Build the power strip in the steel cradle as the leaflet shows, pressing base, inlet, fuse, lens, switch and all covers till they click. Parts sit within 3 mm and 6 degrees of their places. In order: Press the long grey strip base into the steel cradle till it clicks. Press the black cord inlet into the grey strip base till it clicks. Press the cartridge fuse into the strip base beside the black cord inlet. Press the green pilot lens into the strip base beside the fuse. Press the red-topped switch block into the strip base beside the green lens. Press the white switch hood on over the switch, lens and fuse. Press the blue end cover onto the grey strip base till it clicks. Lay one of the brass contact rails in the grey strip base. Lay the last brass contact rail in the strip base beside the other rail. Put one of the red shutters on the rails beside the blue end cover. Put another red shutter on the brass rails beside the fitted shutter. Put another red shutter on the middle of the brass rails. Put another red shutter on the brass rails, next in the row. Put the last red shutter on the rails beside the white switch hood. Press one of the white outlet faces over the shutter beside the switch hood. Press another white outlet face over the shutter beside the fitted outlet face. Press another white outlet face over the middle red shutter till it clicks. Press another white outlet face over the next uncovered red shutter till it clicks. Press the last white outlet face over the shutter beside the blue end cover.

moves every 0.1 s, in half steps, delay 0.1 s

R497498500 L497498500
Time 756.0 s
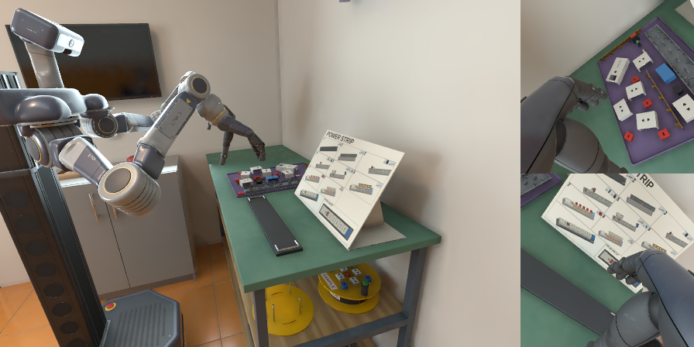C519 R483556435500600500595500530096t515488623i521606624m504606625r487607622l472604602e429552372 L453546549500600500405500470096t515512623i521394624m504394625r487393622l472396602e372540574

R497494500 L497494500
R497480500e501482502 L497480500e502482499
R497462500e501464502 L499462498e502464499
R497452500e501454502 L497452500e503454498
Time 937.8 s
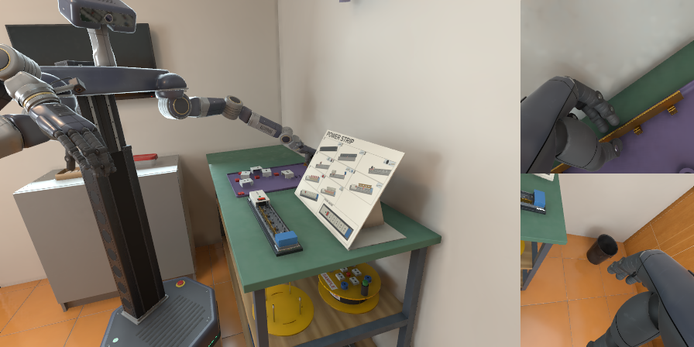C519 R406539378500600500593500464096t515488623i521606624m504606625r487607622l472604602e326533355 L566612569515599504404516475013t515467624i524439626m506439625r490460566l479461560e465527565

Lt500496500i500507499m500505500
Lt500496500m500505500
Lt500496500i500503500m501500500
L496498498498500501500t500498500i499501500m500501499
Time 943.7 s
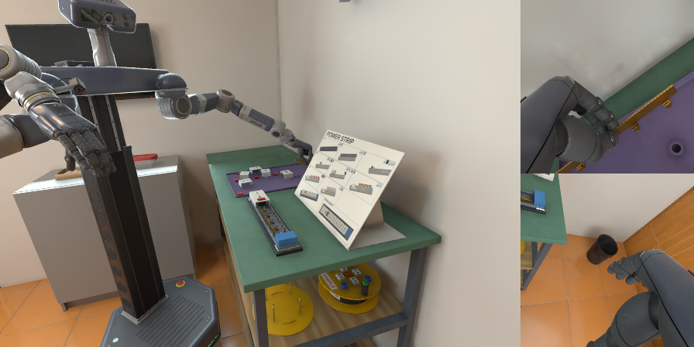C519 R406539378500600500593500464096t515488623i521606624m504606625r487607622l472604602e326533355 L556603567515599503404515476000t515458624i522447625m506448625r490459559l479460554e455519573

L493492497e500488500
L483466490
L468440479r500499498l500499498
L445440461501500502500
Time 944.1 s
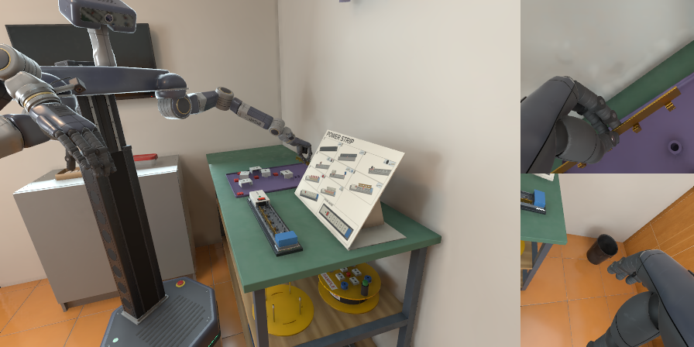C519 R406539378500600500593500464096t515488623i521606624m504606625r487607622l472604602e326533355 L553597564515599503404516476000t515459624i524448625m506448625r490458557l478459552e452514575

L426452445e453466521
L421466434498502501500e452474519
L421478426498502501500e463490514
L424486421500502503500e471500511
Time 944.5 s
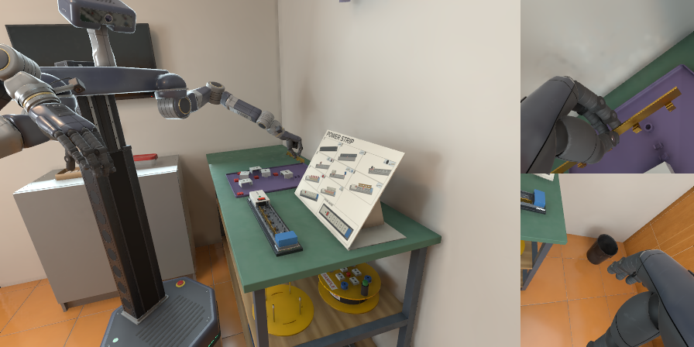C519 R406539378500600500593500464096t515488623i521606624m504606625r487607622l472604602e326533355 L537589551515599503404515477000t515459624i524448625m506448625r490458556l478458551e442509579

L428490416e485506506
L433492413501502502500e498508504
L438494409e515512497
L441498407500502503500e531520488
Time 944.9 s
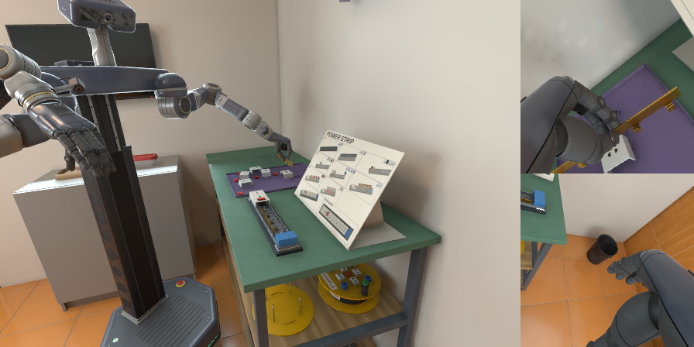C519 R406539378500600500593500464096t515488623i521606624m504606625r487607622l472604602e326533355 L524587535514599504404515478000t515459624i524448625m506448625r490458556l478458551e440510580

L444498405e541520485
L452496402e560520474
L455500399500502500500e574530462
L460500399501502502500e583534451
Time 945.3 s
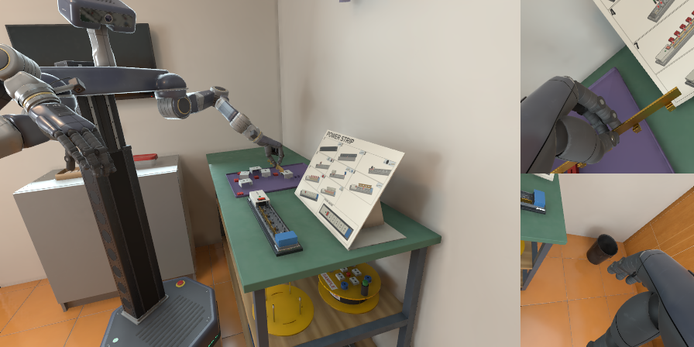C519 R406539378500600500593500464096t515488623i521606624m504606625r487607622l472604602e326533355 L511587511514599503403514479000t515459624i524448625m506448625r490458556l478458551e453517575

L466500397500502503500e588534437
L472502395e591536421
L476502394501502502500e588534410
L482502395e580532399
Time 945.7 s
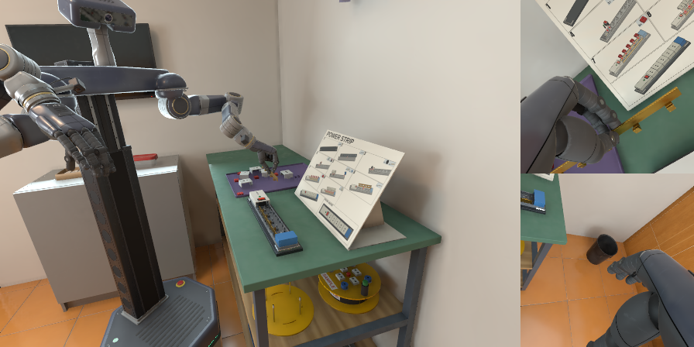C519 R406539378500600500593500464096t515488623i521606624m504606625r487607622l472604602e326533355 L506587491513599503403513480000t515459624i524448625m506448625r490458556l478458551e467522563

L486502394e569530394
L492504393500502500500e558526388
L497508392t505465479r500499500e546522389
L502510393498502501500e533520391
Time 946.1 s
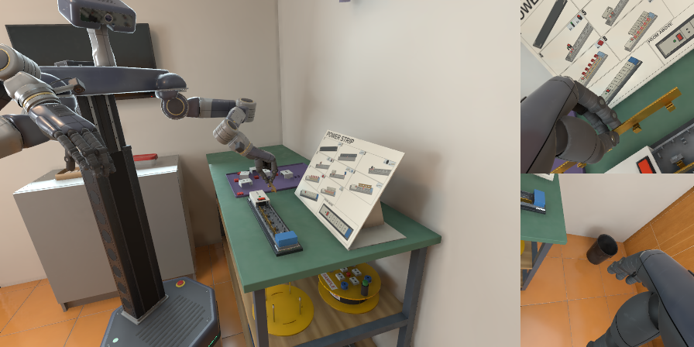C519 R406539378500600500593500464096t515488623i521606624m504606625r487607622l472604602e326533355 L504588464512599504403513481000t515459624i524448625m506448625r490458556l478458551e485530534

L507514397e522518396
L514522399500502500500e512520400
L518532404500502500500e504520406
L516546422e497522424
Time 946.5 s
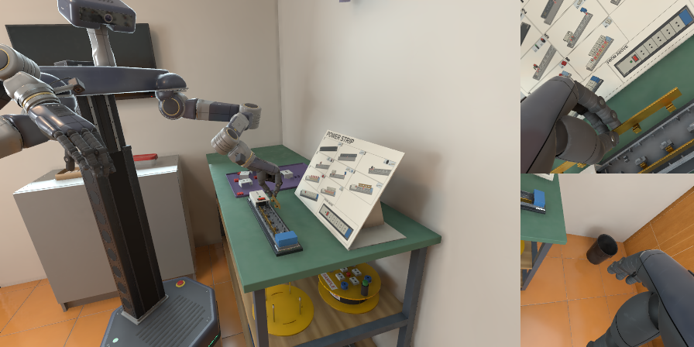C519 R406540378500600500593500464096t515488623i521606624m504606625r487607622l472604602e326533355 L506592444511599504402512482000t515459623i524448625m506448625r490457556l478458551e488533516

L515554445e492524444
L509554471497502500500
L504546492
L501526502
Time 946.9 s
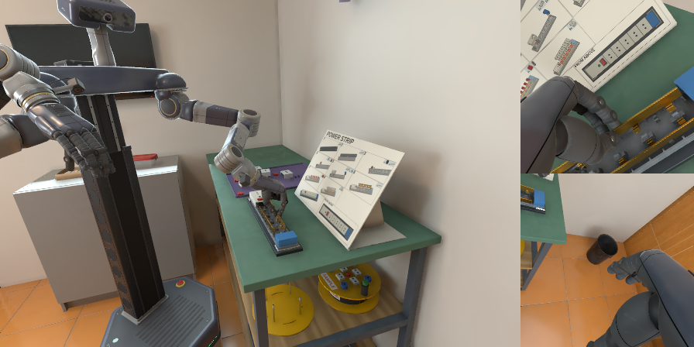C519 R406540378500600500593500464096t515488623i521606624m504606625r487607622l472604602e326533355 L508604433511599504402511483000t515459623i524448625m506448625r490457556l478458551e487538503

hold
hold
hold
hold
hold
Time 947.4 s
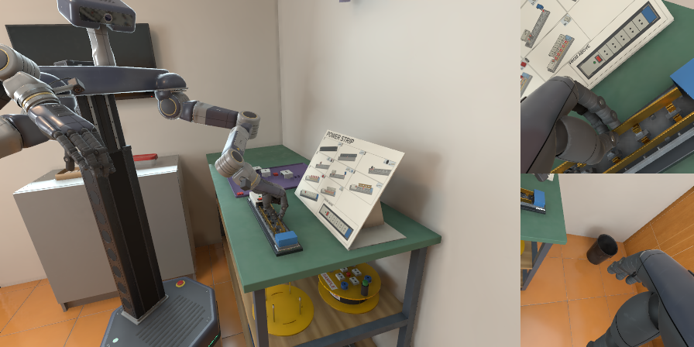C519 R406540378500600500593500464096t515488623i521606624m504606625r487607622l472604602e326533355 L509606433511599503402511483000t515459623i524448625m506448625r490457556l478458551e486540503

L501500504
L502500506
hold
hold
hold
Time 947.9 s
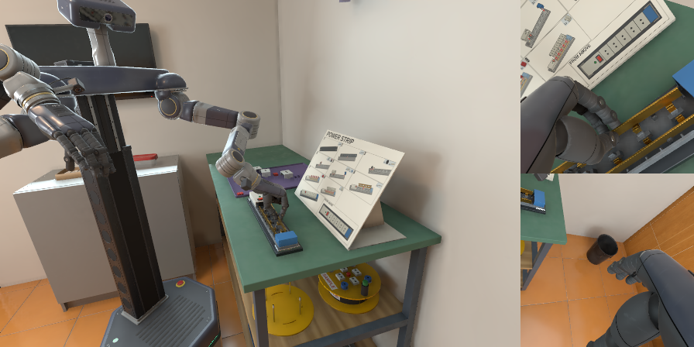C519 R406540378500600500593500464096t515488623i521606624m504606625r487607622l472604602e326533355 L509606434511599503402511483000t515459623i524448625m506448625r490457556l478458551e486540504

L497504502503492500500
L497510502506484501500
L498506501503488500500
hold
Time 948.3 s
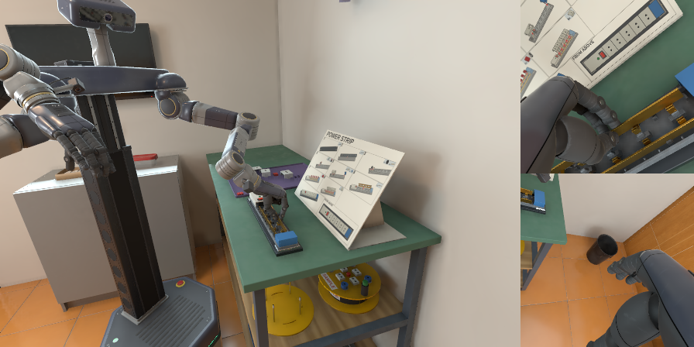C519 R406539378500600500593500464096t515488623i521606624m504606625r487607622l472604602e326533355 L509607434511599506404512476000t514458623i524448625m506447625r490457556l478458551e485541501

Lt505466481i494520490m498520488
hold
L497506502502498499500
L496506501505494497500
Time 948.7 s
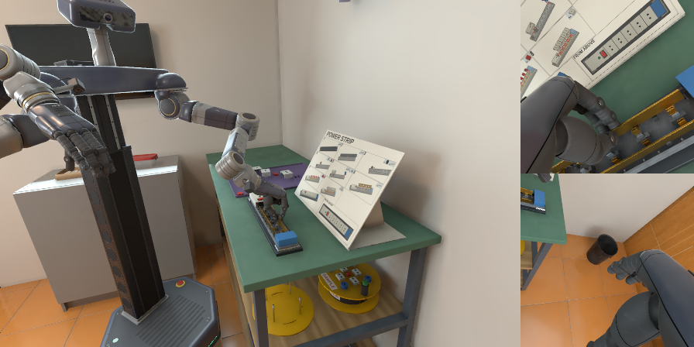C519 R406540378500600500593500464096t515488623i521606624m504606625r487607622l472604602e326533355 L509607434511599506404512475000t514458623i523448625m507447626r490457556l478458551e485542501

L496508501510490493500
L496510501507492495500
L496512501
L497514502
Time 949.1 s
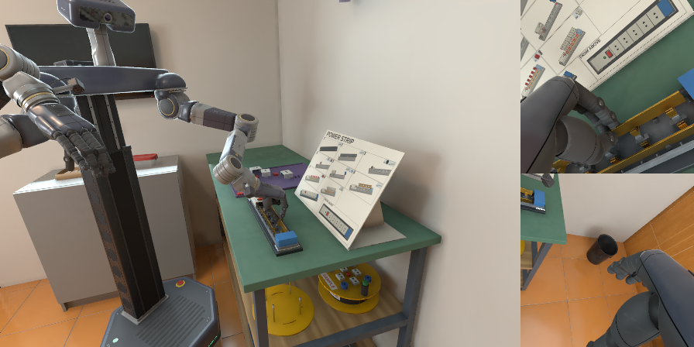C519 R406540378500600500593500464096t515488623i521606624m504606625r487607622l472604602e326533355 L509607434514598511406517471000t514458623i523449625m507447626r490457556l478458551e484542496

L495516503t507467481m497521486
L494516502
hold
hold
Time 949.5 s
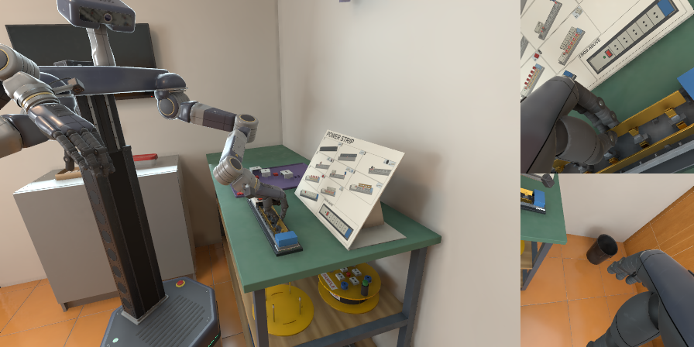C519 R406540378500600500593500464096t515488623i521606624m504606625r487607622l472604602e326533355 L509608434515598510406517471000t514457623i523448625m507446626r490457556l478458551e484543496

L495508503t507468483i495520489m497523485e501498494
L495504503
hold
L494504502500500500500
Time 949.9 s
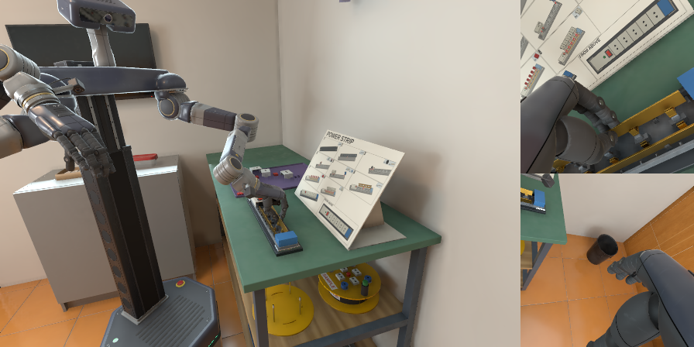C519 R406540378500600500593500464096t515488623i521606624m504606625r487607622l472604602e326533355 L509607434514598511406517471000t514457623i524448625m507446626r490457556l478458551e485542496

hold
hold
hold
L496502501511498487500
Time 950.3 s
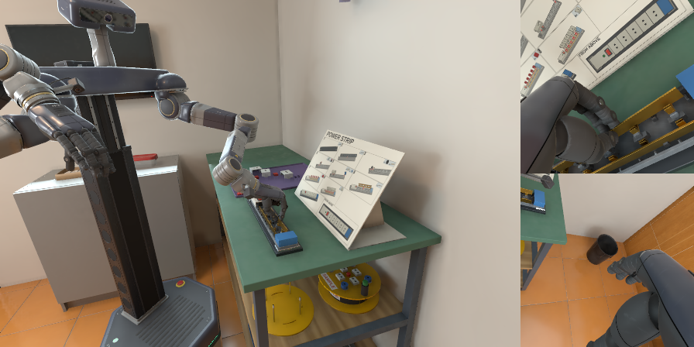C519 R406539378500600500593500464096t515488623i521606624m504606625r487607622l472604602e326533355 L509608434514598511406517471000t514458623i524448625m507447626r490457556l478458551e484542496

L496504498521496478500
L496508498516498484500
L498510501505500494500
hold
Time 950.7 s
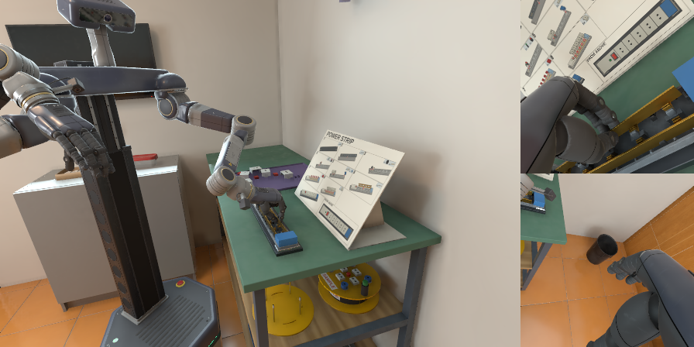C519 R406540378500600500593500464096t515488623i521606624m504606625r487607622l472604602e326533355 L508609434525595520409530471000t514458623i524448625m507447626r490457556l478458551e482543489

L500508503
hold
hold
L500500503
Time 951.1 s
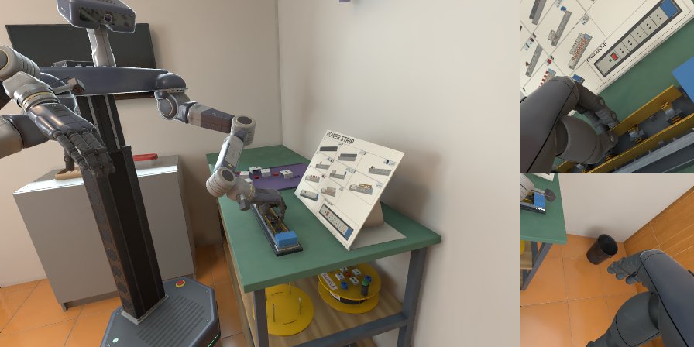C519 R406540378500600500593500464096t515488623i521606624m504606625r487607622l472604602e326533355 L508609434525595520409530471000t514458623i524448625m507447626r490457556l478458551e482543489

L500496503t508467482m497523484
L500496503
hold
hold
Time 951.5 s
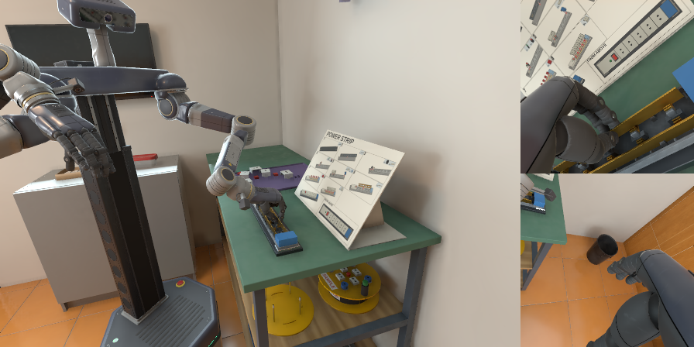C519 R406540378500600500593500464096t515488623i521606624m504606625r487607622l472604602e326533355 L508608434525595520409530472000t514458623i524448625m507447626r490457556l478458551e482543489

hold
L500498503
L500496503
L502496503501498504500
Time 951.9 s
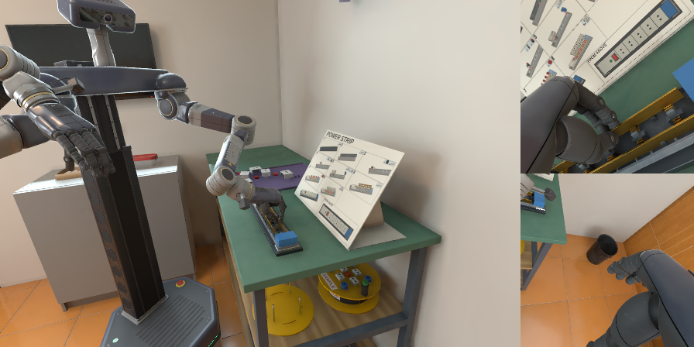C519 R406540378500600500593500464096t515488623i521606624m504606625r487607622l472604602e326533355 L508608434525595520409530472000t514458623i524448625m507447626r490457556l478458551e482543489

L504498502502496506500
L502500503501496504500
hold
hold
